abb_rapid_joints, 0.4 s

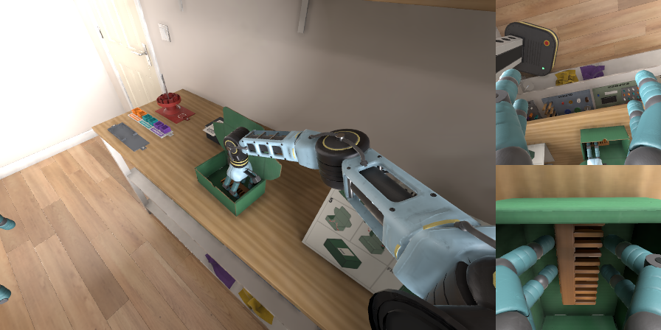R joints 79 20 -105 52 -87 69 98, 589 -179 49, 0 0 -100, -40 92 0, 49, tips 19 -32 131, 19 34 131, -19 33 131, -19 -32 131. L joints 109 75 -88 122 -75 104 64, 380 292 329, 0 0 -100, 96 26 -1, 112, tips 19 66 131, 19 -67 131, -19 -67 131, -19 66 131. Torso joints 807. Base. Camera 131 -29 650, 66 -26 -71, -36 -93 0
T_ROB_R: MoveAbsJ [79.3,20.4,-105.2,51.8,-86.5,68.9,98.5], vmax, fine, tool0;
T_ROB_R: g_MoveTo 49.0;
T_ROB_R: Set_thumb [18.5,-31.7,130.8];
T_ROB_R: Set_index [18.6,33.5,130.8];
T_ROB_R: Set_middle [-18.6,33.1,130.8];
T_ROB_R: Set_ring [-18.6,-32.0,131.0];
T_ROB_L: MoveAbsJ [109.0,75.1,-88.2,121.8,-74.8,104.4,64.0], vmax, fine, tool0;
T_ROB_L: g_MoveTo 111.7;
T_ROB_L: Set_thumb [18.6,66.1,131.0];
T_ROB_L: Set_index [18.6,-66.5,131.2];
T_ROB_L: Set_middle [-18.6,-66.5,131.2];
T_ROB_L: Set_ring [-18.6,65.6,131.0];
Set_torso [807.0];
Set_base [0.0,0.0,0.0];

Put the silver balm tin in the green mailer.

T_ROB_R: MoveAbsJ [93.5,31.2,-104.9,74.0,-83.6,78.3,112.0], vmax, fine, tool0;
T_ROB_R: g_MoveTo 58.6;
T_ROB_R: Set_thumb [18.5,-37.8,130.8];
T_ROB_R: Set_index [18.6,37.1,130.7];
T_ROB_R: Set_middle [-18.6,37.8,130.8];
T_ROB_R: Set_ring [-18.6,-37.6,131.0];
T_ROB_L: MoveAbsJ [108.8,75.1,-88.0,121.9,-74.8,104.4,64.0], vmax, fine, tool0;
T_ROB_L: Set_thumb [18.6,66.2,131.0];
T_ROB_L: Set_index [18.6,-65.6,131.7];
T_ROB_L: Set_middle [-18.6,-65.6,131.2];
T_ROB_L: Set_ring [-18.6,65.5,131.3];
Set_base [0.1,0.1,0.0];
